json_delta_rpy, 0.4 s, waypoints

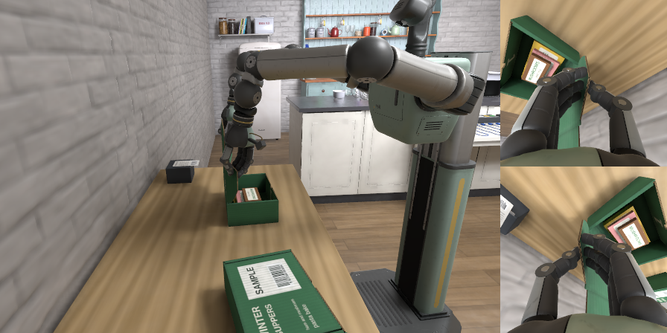R 693 -158 215, 21 10 -97, -78 61 -11, 0, tips 0 -9 145, 23 5 145, 0 6 146, -23 8 147. L 697 153 212, 20 -12 -97, 82 56 10, 0, tips 0 10 145, 23 -3 145, 0 -6 146, -23 -9 147. Base. Camera 752 1047 541, -11 -94 -34, -99 13 -3

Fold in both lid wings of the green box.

{"right": {"position": {"x": -13.3, "y": 23.7, "z": 1.3}, "rotation": {"roll": 4.4, "pitch": 0.9, "yaw": -33.4}, "thumb": {"thumb_x": 0.0, "thumb_y": 29.4, "thumb_z": -20.1}, "index": {"index_x": 0.0, "index_y": -13.5, "index_z": -7.0}, "middle": {"middle_x": 0.0, "middle_y": -15.7, "middle_z": -8.1}, "ring": {"ring_x": 0.0, "ring_y": -17.7, "ring_z": -9.7}}, "left": {"position": {"x": -15.9, "y": -22.1, "z": 0.6}, "rotation": {"roll": -4.2, "pitch": 1.5, "yaw": 34.6}, "thumb": {"thumb_x": 0.0, "thumb_y": -30.9, "thumb_z": -20.3}, "index": {"index_x": 0.0, "index_y": 13.0, "index_z": -6.8}, "middle": {"middle_x": 0.0, "middle_y": 14.3, "middle_z": -7.3}, "ring": {"ring_x": 0.0, "ring_y": 20.2, "ring_z": -10.1}}}
